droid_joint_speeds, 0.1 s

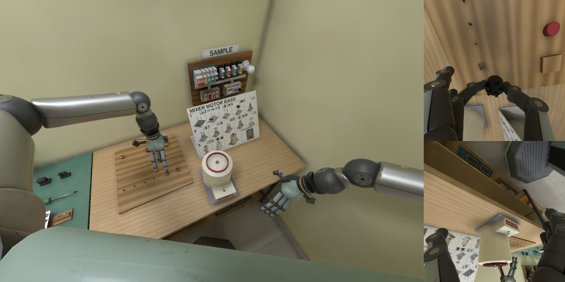R joints 91 73 -123 128 -37 -7 -27, 387 -212 949, 14 45 -88, -95 31 1, 126, tips 0 -91 135, 23 90 136, 0 90 136, -23 90 137. L joints 89 50 -108 96 -72 -1 -28, 510 304 945, -4 0 -100, 96 27 -4, 24, tips 0 22 143, 23 -78 145, 0 -20 146, -23 -78 145. Torso joints 851. Base. Head 7 51. Camera 130 9 1571, 62 7 -78, 11 -99 0

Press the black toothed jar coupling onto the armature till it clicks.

[-0.02, -0.01, -0.01, -0.01, 0.02, -0.01, -0.01, 0.00, 0.000, 0.000, 0.000, 0.000, 0.000, 0.000, 0.000, 0.000, 0.000, 0.000, 0.000, 0.000, 0.49, -0.42, -0.48, 0.26, 0.25, 0.32, 0.60, 0.93, 0.000, 0.000, 0.000, 0.000, 0.000, 0.000, 0.000, 0.000, 0.000, 0.000, 0.000, 0.000, 0.009, 0.000, 0.000, 0.00, 0.00, 0.00]
